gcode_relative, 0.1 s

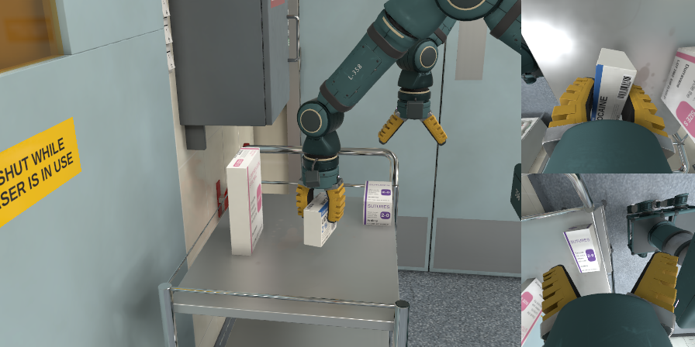R 399 -189 165, 0 0 -100, -100 0 0, 86. L 581 42 89, 0 0 -100, 97 -23 0, 34. Camera 483 1037 541, 20 -92 -34, -98 -20 -4

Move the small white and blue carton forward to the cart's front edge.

T1 G91 G1 X0.0 Y-0.1 Z0.0
T2 G91 G1 X-12.1 Y13.7 Z3.1 A0.0 B-0.1 C1.3 S30.2
